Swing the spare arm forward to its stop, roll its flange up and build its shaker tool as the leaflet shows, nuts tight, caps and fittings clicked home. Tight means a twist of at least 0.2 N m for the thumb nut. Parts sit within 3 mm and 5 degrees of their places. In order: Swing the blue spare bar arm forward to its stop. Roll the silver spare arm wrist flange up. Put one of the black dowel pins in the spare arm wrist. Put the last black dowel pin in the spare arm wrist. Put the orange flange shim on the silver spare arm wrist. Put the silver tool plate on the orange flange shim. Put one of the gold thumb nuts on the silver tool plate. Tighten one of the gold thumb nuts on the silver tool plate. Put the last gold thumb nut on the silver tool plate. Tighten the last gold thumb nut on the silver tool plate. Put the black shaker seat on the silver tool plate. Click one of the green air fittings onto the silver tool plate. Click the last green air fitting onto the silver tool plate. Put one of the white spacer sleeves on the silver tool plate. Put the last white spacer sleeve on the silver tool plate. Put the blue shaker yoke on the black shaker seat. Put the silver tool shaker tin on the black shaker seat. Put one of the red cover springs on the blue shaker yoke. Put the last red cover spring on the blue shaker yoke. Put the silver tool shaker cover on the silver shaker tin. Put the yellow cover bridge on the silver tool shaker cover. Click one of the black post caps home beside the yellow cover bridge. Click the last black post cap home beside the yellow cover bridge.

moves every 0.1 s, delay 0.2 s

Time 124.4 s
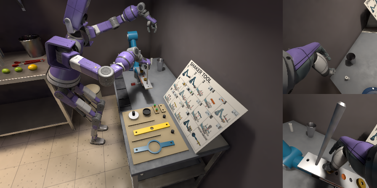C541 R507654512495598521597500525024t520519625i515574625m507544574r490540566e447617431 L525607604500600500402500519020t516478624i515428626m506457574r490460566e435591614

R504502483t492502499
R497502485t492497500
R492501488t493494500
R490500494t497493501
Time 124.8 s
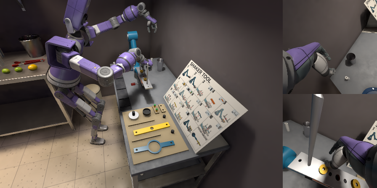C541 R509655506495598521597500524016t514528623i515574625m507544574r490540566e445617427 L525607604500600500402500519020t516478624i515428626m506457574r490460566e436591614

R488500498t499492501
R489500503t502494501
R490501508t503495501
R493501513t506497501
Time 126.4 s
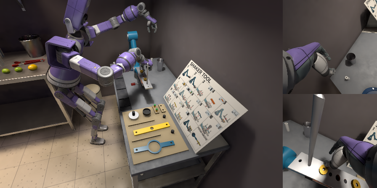C541 R510654506495598521597499524015t518529623i515574625m507544574r490540566e446617428 L525607604500600500402500519020t516478624i515428626m506457574r490460566e436591614

R487501498t497491501
R488500504t500494500
R490500509t502495501
R494501512t504497501
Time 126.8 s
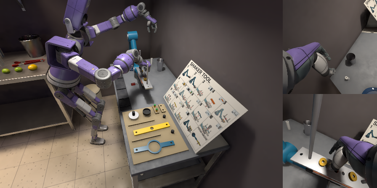C541 R504655505495598521597499525024t510520624i515574625m507544574r490540566e444618424 L525607603500600500402500519020t516478624i515428626m506457574r490460566e436591614

R497501515t506499501
R502500515t507502500
R507500512t508505500
R511500508t506507500
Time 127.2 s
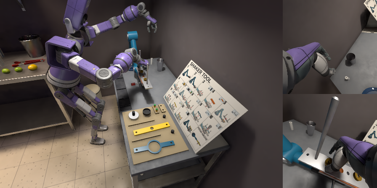C541 R503655510495598520597500525031t512513625i515574625m507544574r490540566e445618428 L525607604500600500402500519020t516478624i515428626m506457574r490460566e436591614

R514500502t504509499
R512500498t500509499
Rt498507499
Rt495506499
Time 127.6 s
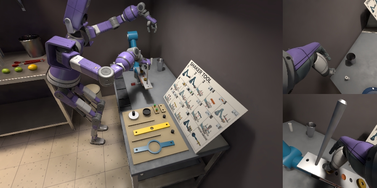C541 R507655512495598521597500525026t521518624i515574625m507544574r490540566e447618431 L525607604500600500402500519020t516478624i515428626m506457574r490460566e436591614

Rt493504499
Rt492502500
Rt492500500
Rt492499500
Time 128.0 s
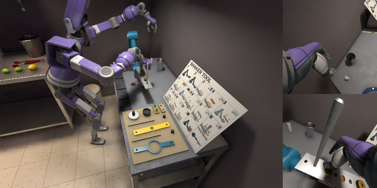C541 R508655512495598521597500525020t520524624i515574625m507544574r490540566e447618431 L525607604500600500402500519020t516478624i515428626m506457574r490460566e436591614

Rt492497500
Rt491496500
Rt491495500
Rt491494500
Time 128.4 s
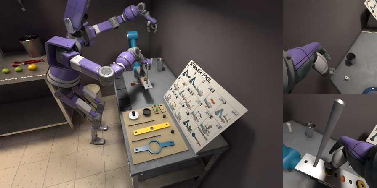C541 R508655512495598521597500524019t518525624i515574625m507544574r490540566e447618431 L525607604500600500402500519020t516478624i515428626m506457574r490460566e436591614

Rt491493500
R503501493t491493500
R506501488t490492500
R505501483t490491500
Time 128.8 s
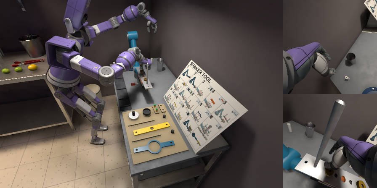C541 R508655512495598521597499524020t517524624i515574625m507544574r490540566e447618431 L525607604500600500402500519020t516478624i515428626m506457574r490460566e436591614

R500502482t489490500
R494503484t491488501e494497486
R490502489t496488501
R489499495t504498501
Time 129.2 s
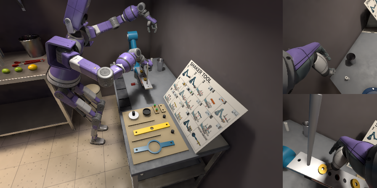C541 R509655505495598520597500524026t507518624i515574625m507544574r490540566e445617427 L525607603500600500402500519020t516478624i515428626m506457574r490460566e436592614

R488500500t508504500
R489501505t508506500
R492501509
R495500513t504503500
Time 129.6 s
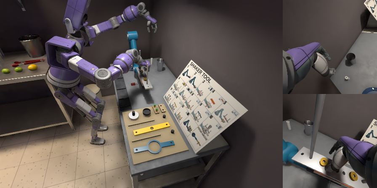C541 R504655505495598520597499524027t512517624i515574625m507544574r490540566e444618424 L525607604500600500402500519020t516478624i515428626m506457574r490460566e436592614

R499500516t505504500
R504500515t506506500
R509500511t506508499
R512500506t504510499
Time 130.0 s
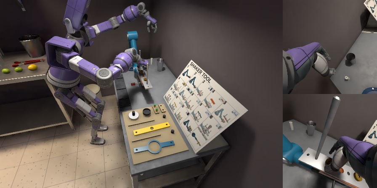C541 R503655510495598520597500525030t514514625i515574625m507544574r490540566e446618428 L525607604500600500402500519020t516478624i515428626m506457574r490460566e436592614

R514500500t502510499
R513499494t499509499
R511499489t496507499
R507500485t494504499
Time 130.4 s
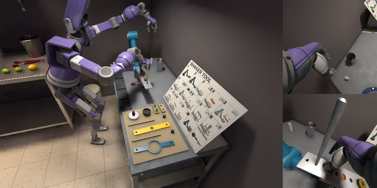C541 R508655511495598521597500525022t522522624i515574625m507544574r490540566e447618431 L525607604500600500402500519020t516478624i515428626m506457574r490460566e436592614

R502501484t492500500
R497502485t491496501
R492502489t492492501
R489502494t494490502
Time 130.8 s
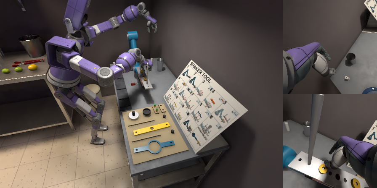C541 R509655506495598521597499524014t517530623i515574625m507544574r490540566e445618427 L525607604500600500402500519020t516478624i515428626m506457574r490460566e436592614

R488501500t498491501
R489500505t500493501e499498498
R491500510t503494501
R495500513t504497501
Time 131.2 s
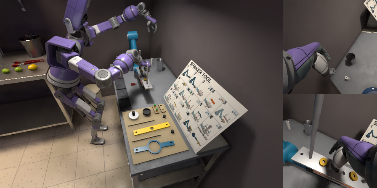C541 R504655505495598520597500525025t509519624i515574625m507544574r490540566e444618424 L525607603500600500402500519020t516478624i515428626m506457574r490460566e436591614

R498501515t506499500
R504500514t508502500
R509500511t508505500
R512500506t506508500
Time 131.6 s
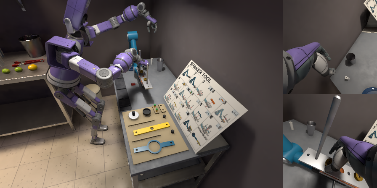C541 R503655510495598520597500525032t512512625i515574625m507544574r490540566e445618428 L525607604500600500402500519020t516478624i515428626m506457574r490460566e436591614

R514500500t503510499
R513500494t499509499
R511499489
R506500485t493506499
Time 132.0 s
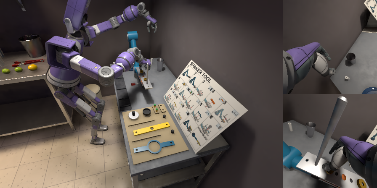C541 R508655511495598521597500525026t523518624i515574625m507544574r490540566e447618431 L525607604500600500402500519020t516478624i515428626m506457574r490460566e435591614

R502501483t491502500
R496502485t489497500
R491502488t491493501
R488502494t493491501
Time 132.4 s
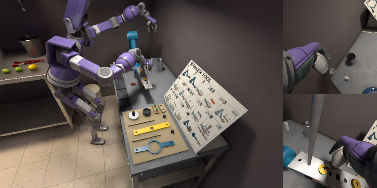C541 R509655506495598521597499524015t517529623i515574625m507544574r490540566e445618427 L525607604500600500402500519020t516478624i515428626m506457574r490460566e436591614

R487502500t497490502
R489501505t499493501
R491500509t502494501e502497502
R494500513t504497501
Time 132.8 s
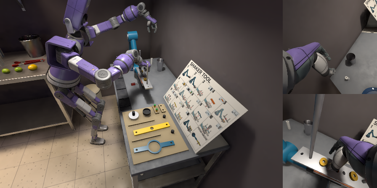C541 R504655505495598520597499525024t509519624i515574625m507544574r490540566e443619425 L525607603500600500402500519020t516478624i515428626m506457574r490460566e436591614

R499499515t506499500
R504500514t508502500
R509500511t508505500
R512500506t506508500
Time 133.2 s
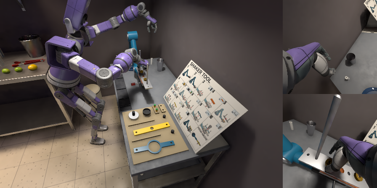C541 R503655510495598520597500525032t512512625i515574625m507544574r490540566e445618428 L525607604500600500402500519020t516478624i515428626m506457574r490460566e436591614

R513500500t503510500
R510499498t500511499
R506499497t497510499
Rt495508499
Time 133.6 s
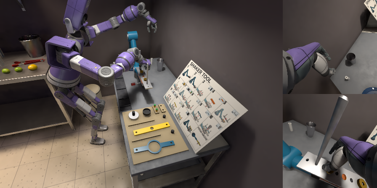C541 R507655512495598521597500525027t521517625i515574625m507544574r490540566e447618431 L525607604500600500402500519020t516478624i515428626m506457574r490460566e435591614

Rt494505499
Rt493503499
hold
Rt493499500
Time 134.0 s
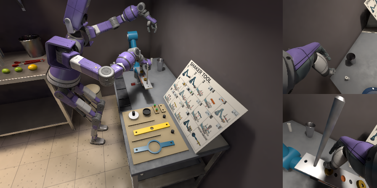C541 R508655512495598521597500525019t519525624i515574625m507544574r490540566e447618431 L525607604500600500402500519020t516478624i515428626m506457574r490460566e436591614

Rt493497500
Rt493495500
Rt493494500
Rt493493501
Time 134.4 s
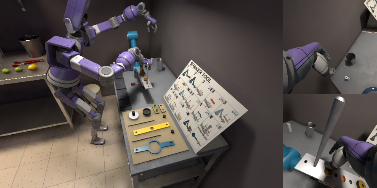C541 R508655512495598521597499525018t517526623i515574625m507544574r490540566e447618431 L525607604500600500402500519020t516478624i515428626m506457574r490460566e436591614

R501501496t493492501
R504502491t493491501
R505502486t493491500
R503502483t492490500
R498503482t491488500
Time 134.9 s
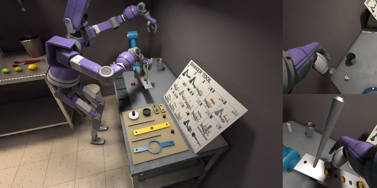C541 R509655511496598521597499525019t517525624i515574625m507544574r490540566e447618430 L525607604500600500402500519020t516478624i515428626m506457574r490460566e436591614

R493503486t493486501
R489502491t497487501
R488500497t503498500
R490500500t506505500
